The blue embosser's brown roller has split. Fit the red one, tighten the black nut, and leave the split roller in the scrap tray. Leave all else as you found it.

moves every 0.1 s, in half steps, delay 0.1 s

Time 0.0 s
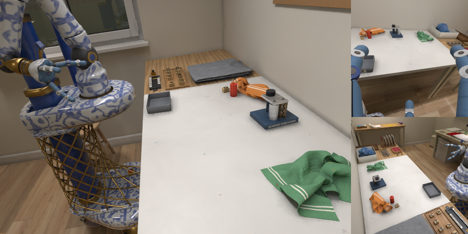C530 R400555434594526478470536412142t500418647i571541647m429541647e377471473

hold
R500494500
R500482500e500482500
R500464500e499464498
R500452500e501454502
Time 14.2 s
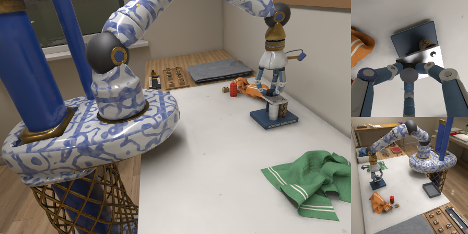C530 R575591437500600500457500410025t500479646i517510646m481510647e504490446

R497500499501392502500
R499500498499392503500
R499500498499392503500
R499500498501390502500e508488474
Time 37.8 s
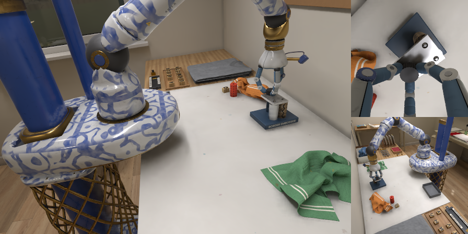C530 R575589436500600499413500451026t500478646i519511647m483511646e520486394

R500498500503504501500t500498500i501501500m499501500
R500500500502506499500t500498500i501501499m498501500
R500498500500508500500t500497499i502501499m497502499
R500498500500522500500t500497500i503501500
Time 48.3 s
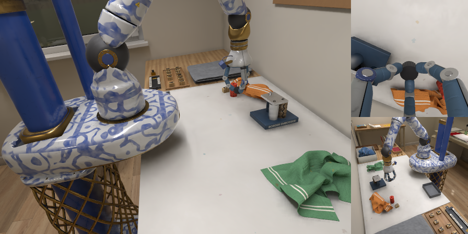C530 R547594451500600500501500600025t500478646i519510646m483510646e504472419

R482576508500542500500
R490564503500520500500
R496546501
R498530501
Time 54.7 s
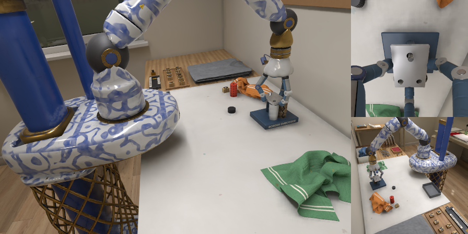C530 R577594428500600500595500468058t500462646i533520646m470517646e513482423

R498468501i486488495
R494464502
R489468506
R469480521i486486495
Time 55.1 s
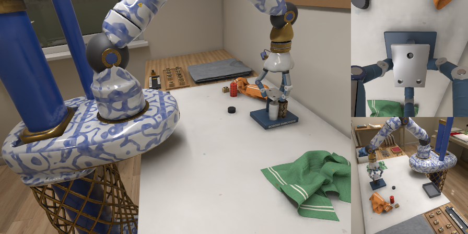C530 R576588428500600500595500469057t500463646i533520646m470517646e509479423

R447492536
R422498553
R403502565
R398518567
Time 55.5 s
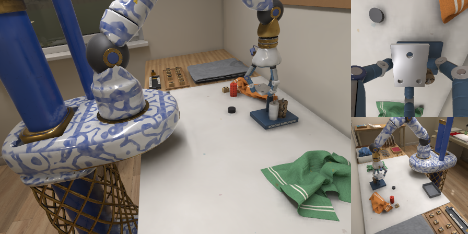C530 R563587437500600500595500469057t500462646i534520646m471516646e500472427

R407538562
R431564546
R455578529
R478574516
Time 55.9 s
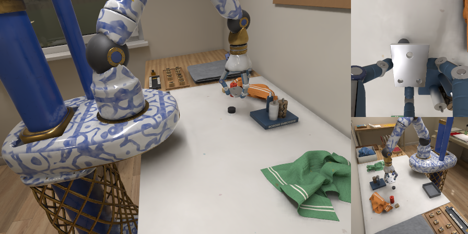C530 R545597448500600499595500468057t500462646i534519646m471516646e497473434

R491560505
R497540499t500512497i486486495m510495497
R499524498
R502514499
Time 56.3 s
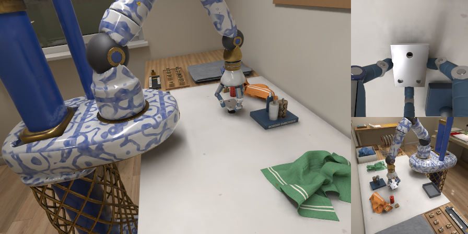C530 R544609450500600500595500468057t500462646i534519646m471517646e502479437

R500508500
hold
R500500500
hold
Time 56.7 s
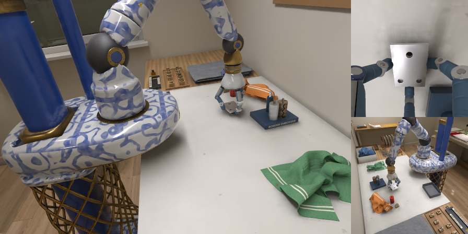C530 R544610450500600500595500468057t500462646i534519646m471517646e502480437

hold
Rt500509498i489490497m507496498
R500498500500502500500t500503499i496496499m502499499
Rt500499500i501500500m499500500
R500498500500502500500t500499500i501501500m499501500
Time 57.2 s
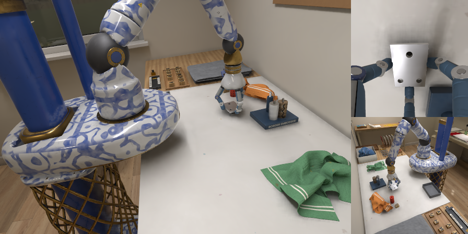C530 R544610450500600500595500467060t500460646i536520647m470517646e502480437

Rt500499500i501501500m498501500
R500494500t500499500
R500480500i501500500
R501462497501502497500
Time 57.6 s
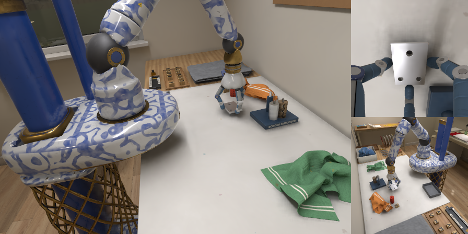C530 R544609450500600500594500467063t500459646i536520647m469518646e501478437

R508436493501504496500i500499500m497502500
R522412482502506493500i499500500m497502501
R544402467503514484500m497502501
R567406449507522475500
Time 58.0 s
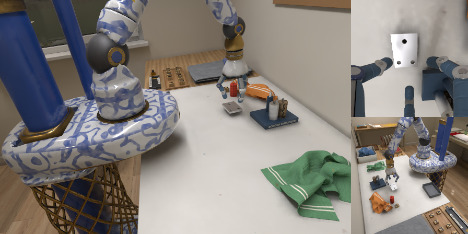C530 R549592446507600502592494462065t500459646i536520647m466519646e493469431

R588432434511526469500m499501500
R599458424514530464500m499501500
R598482426514528466500
R582496435514524470500
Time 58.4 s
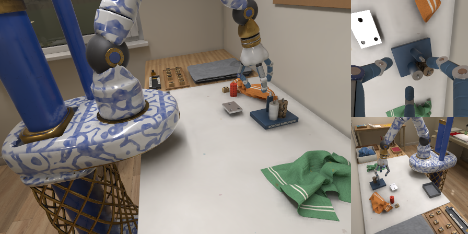C530 R569581432530595507579479443066t500459646i536520647m465520647e494465421

R559502454510516478500
R535502472506510485500
R515500489503506491500
hold
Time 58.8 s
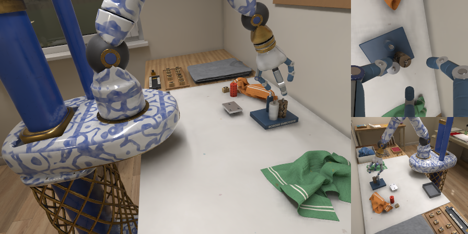C530 R579581425542590508571473435066t500459646i536520647m465520646e498465415

hold
R503500501499498504500t500503500i497499500m502499500
R505500503499498511500t500508500i493496500m507496500
R508500504496500520500t500512500i490494500m510494500
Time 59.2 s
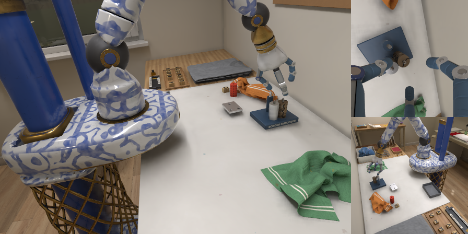C530 R579581425539592509572475435061t500462647i534519647m467520647e498466415

R509500503494500527500t500501500i498499500m502499500
R512500505492500534500t500505499i493496498m507496498
R511500503491502537500t500504500i497498500m503498500
R511508503492502534500t500504499i496498499m504498499
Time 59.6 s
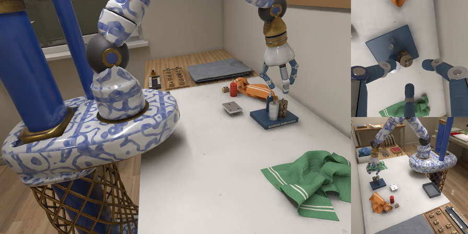C530 R580582426517599504576489436045t500469646i526515646m474515646e504473422

R509520503493500530500t500507499i492495498m508495498
R506540500496500520500t500499500i501500500m499500500
R504556501498500513500t500503499i496498499m504498499
R500558500t500499501i502502502m497501502
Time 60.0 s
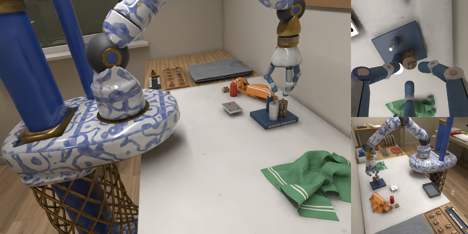C530 R582589426500600500577500436038t500472646i523513645m477513645e513483424

R500550500t500503500i496498500m504498500
R499534498t500507498i491495497m509495497
R500520500t500499501i502501501m499501501
R498510501
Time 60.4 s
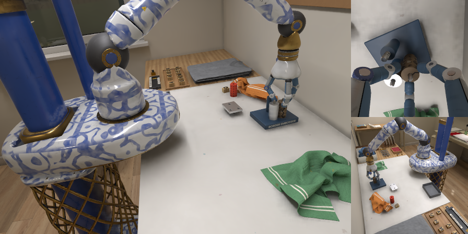C530 R582597426500600500577500436032t500476646i521512646m480512646e516488424

R498504501i506504502m494504502
Rm497502501
Rt500499500i501500500
Rt500503500i497498500m503498500
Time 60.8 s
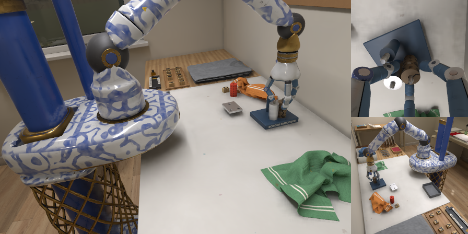C530 R581598426500600500577500436040t500472647i525514647m476514647e516488425

R502498499t500506500i495497500m505497500
R504496501
Rt500506500i495497500m505497500
Rt500506500i495497500m505497500
Rt500503500i495497500m501499500
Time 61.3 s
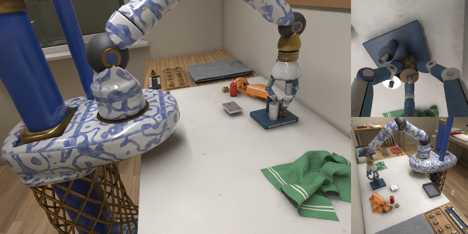C530 R582597426500600500577500436029t500479647i519511647m480512647e516488425

Rt500500499i497499500
Rt500506497i494497497m508495496
R500496500t500510496i490495495m513492494
R500482500i490494494
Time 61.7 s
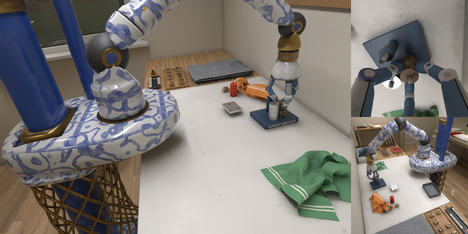C530 R582597426500600500577500436025t500480647i517510647m481511647e516488425

R500464500
R500438500i491495495
R500416500
R498412501t500509496i490495495m513492494
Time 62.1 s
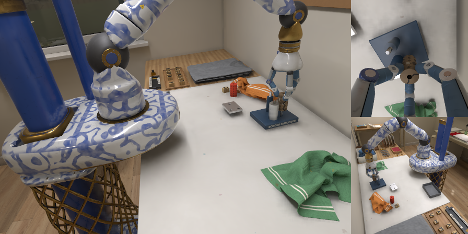C530 R582585426500600500577500436025t500481647i517510646m481512647e512482423

R495422504501498497500t500510496i489494495m514491493
R482448510503492489500t500511495i487493494m516490492
R460474519503484482500t500512495
R431490535503474478500
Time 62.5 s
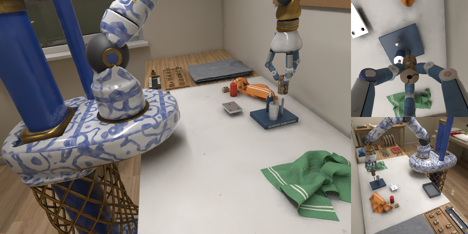C530 R576573429510600502582493443024t500481647i517509646m481512647e503472422

R408496547505464475500
R391498554505458475500t500511495
R383498559503454476500
R379500562501452479500
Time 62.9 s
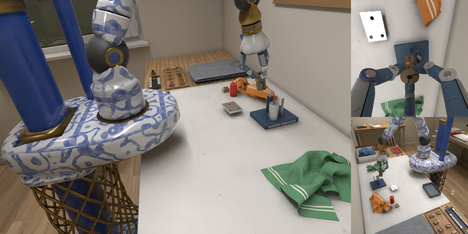C530 R557573439525596509592480466024t500481647i517509646m481512647e483458418

R377500563503452482500
R379500562503452489500
R381500562499452492500
R384500563496452499500
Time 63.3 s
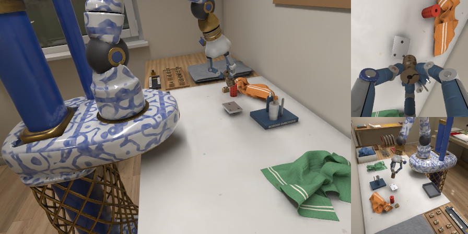C530 R531573452531593520595469499024t500481647i517509646m481512647e468452414

R382500564492452507500i486494493m515489492
R382500564486452515500
R384500565482452516500
R385506567480452517500
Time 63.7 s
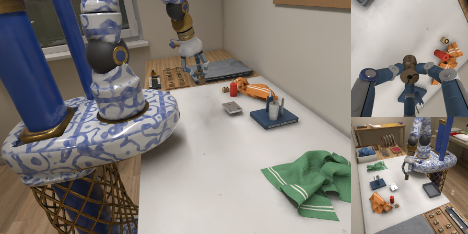C530 R506573466518596520591476535024t500481647i517510646m481511647e462451414

R385516567482452514500
R383538566483452512500
R384558565484452509500
R397564559484458507500e499534595
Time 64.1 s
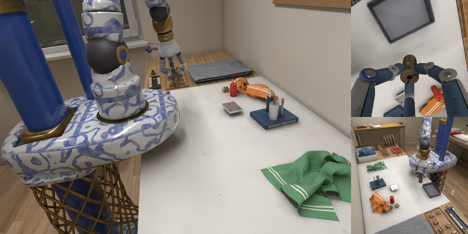C530 R481581479505599511573489567024t500481647i517510646m481511647e462454426

R413558549484464507500
R438542535487474506500
R461526521489484506500
R484510509
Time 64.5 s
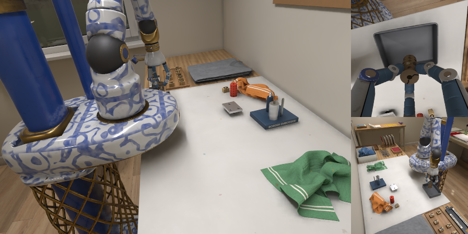C530 R467590486500600501559499581024t500481647i517510646m481511647e460461440

R495502504498498501500t500508497i491496497m512492495
hold
Ri491496496m512492494
R502502499m513491494
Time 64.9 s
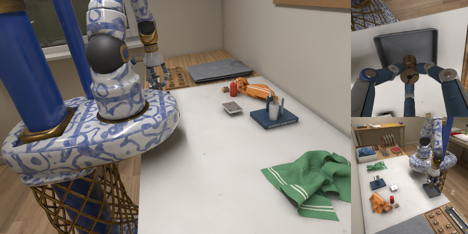C530 R466590487500600500558500581025t500481647i517510647m480511647e460461441

R499512498
R499526498
R500538500
R500544500
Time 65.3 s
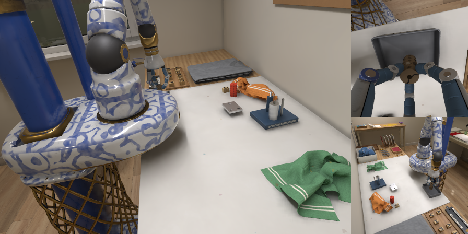C530 R466595487500600500558500581025t500481647i517510646m480511647e461464445

R499536498
R499524498t499510496i489495495m515491493
R500512500t499509496i491495496m514491493
R502506499t499508496i492496496m513492493
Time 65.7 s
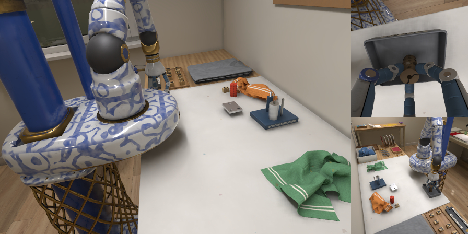C530 R466601487500600500558500581025t500481647i517510646m480511647e462467449

R502502499
hold
hold
Rt500506498i493497498m510494496
R500500500500502500500t500502499i498499499m503498499
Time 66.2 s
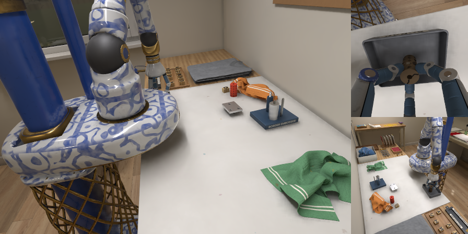C530 R466602486500600500558500581025t500481646i517510646m481511647e462467450

Rt500499500i501500500m499500500
R500498500500502500500t500499500i501501500m499500500
R500496500500502500500t500498500i501501500m498501500
R500494500t500498500i502502500
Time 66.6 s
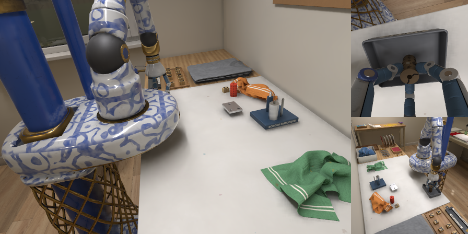C530 R466602487500600500559500581029t500479647i519510647m479512647e462467450

R500480500t500494500i505503500m495502500
R500466500t500489500i509505500m492504499
R506448500500502500500i508505500m493504499
R517440501501504497500
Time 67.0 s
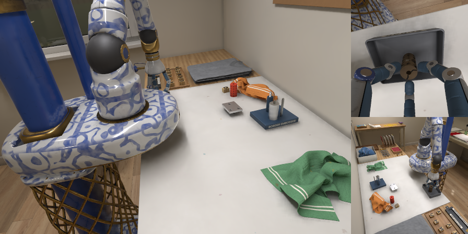C530 R466596487500600500560500580042t500471647i525514647m474515647e461463444

R544456500504510494500
R571480500508516491500
R603494500511522490500
R626498499515526487500
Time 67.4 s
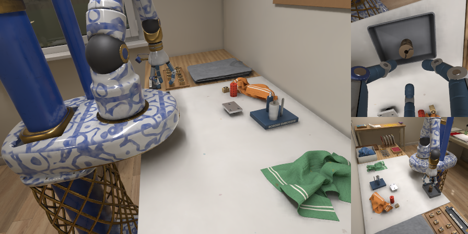C530 R481589487506600505568492573050t500467647i528516647m471517646e463460439

R636500498517530486500
R639500499518530486500m500499500
R641500500518530486500
R640500499519530487500
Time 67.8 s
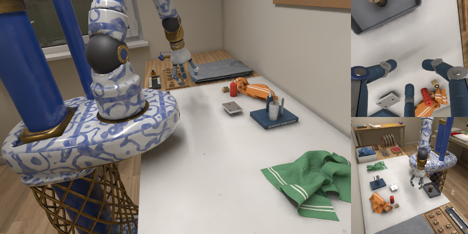C530 R507589487515598514579479557050t500467647i528517647m471517646e473463439

R639500499522530489500m501500500
R637502500522528489500
R626502501522526489500
R608502501518522490500
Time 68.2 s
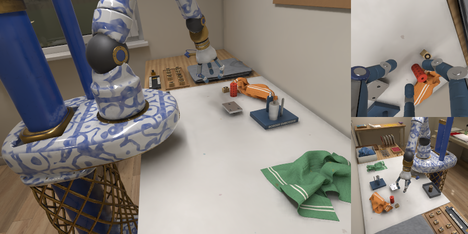C530 R536589488526594524587467535050t500467647i528517647m471516646e486467437

R576500501515516493500
R546500500509508495500
R521500500506504498500
hold
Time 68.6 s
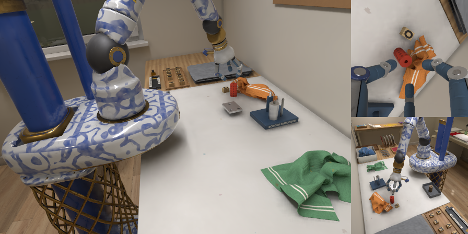C530 R551589488532590529589461523050t500467647i528517647m472517646e492470436

hold
hold
R501498504494500506500
R504500505486500515500
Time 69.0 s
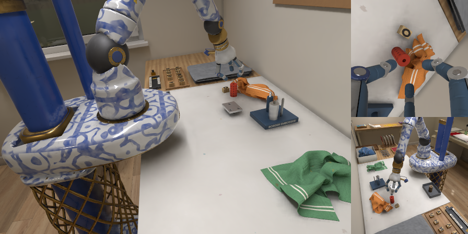C530 R551589488532590529589461523050t500467647i528517647m472517646e492471436

R509502508477500526500
R512508511469500533500
R510526511467500536500
R508544510471500533500
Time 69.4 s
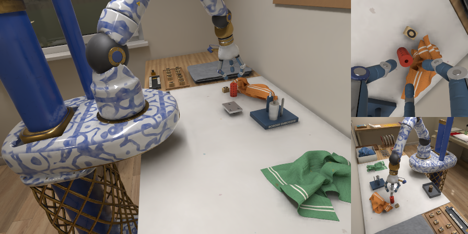C530 R552590490513598512595484528050t500467647i528517647m472517646e498480442

R504554505482500521500
R501554502492500509500
R500540500
R500524500500500500500
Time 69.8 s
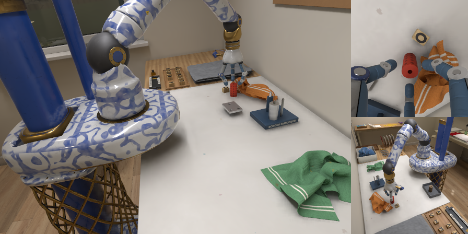C530 R552601491500600500596500529050t500467647i528517647m472517646e504491447

R499510498
hold
hold
hold
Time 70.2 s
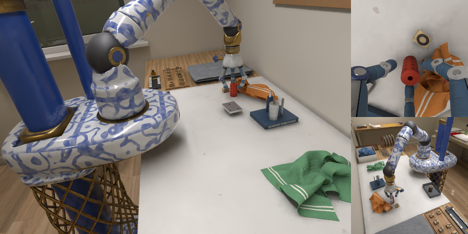C530 R552603491500600500596500529050t500467647i528517647m472517646e505492447

R502498499t500506500i495497500m504498500
hold
Rt500506500m504498500
Rt500506500i495497500m504498500
Rt500506500i495497500m504498500
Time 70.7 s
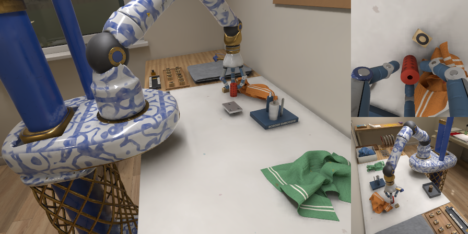C530 R553603491500600500596500529039t500473647i524514647m475515646e505492447

Rt500506500i495497500m504497500
Rt500506500i495497500m504497500
Rt500506500i495497500m504497500
R500498500t500501500i499499500m501500500
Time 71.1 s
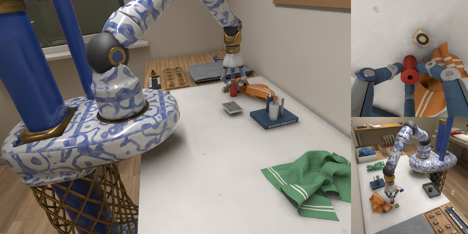C530 R553603491500600500596500529028t500480647i519511647m479512647e505492447

R500494500t500504498i494496497m506497498
R500484500t500508496i489493494m511493495
R500466500t500512494i485491492m514491493
R502438499t500508496i490494495m509494495
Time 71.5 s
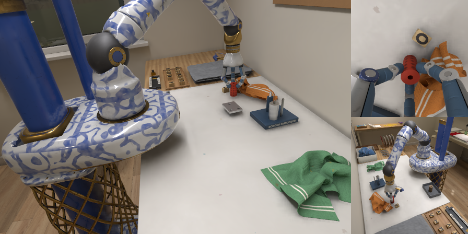C530 R553601491500600500596500529026t500481647i518510647m480511647e504490447

R503416497503502497500m509495496
R507402483510508486500i489494495m510495496
R512402465520516477500t500509496i488493494m511494495
R521416436528526470500t500510496i487492493m513493494
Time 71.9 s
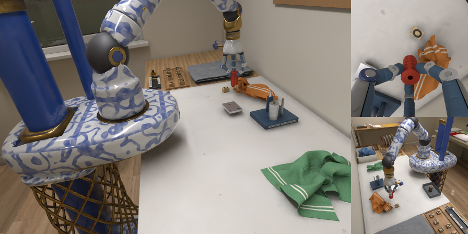C530 R554583488507600505596492525026t500481646i518510647m480511646e496475438

R533438414532536469500i486492493
R543466392527544472500
R548486381523548480500
R551498380516552491500
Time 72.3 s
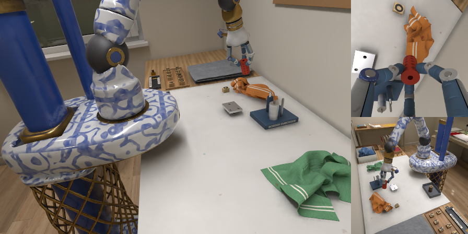C530 R562572470531593520595470494025t500481646i517510646m480511646e489462423

R555500377507552502500
R555500379501552516500
R555498383497550528500
R550498395493546538500
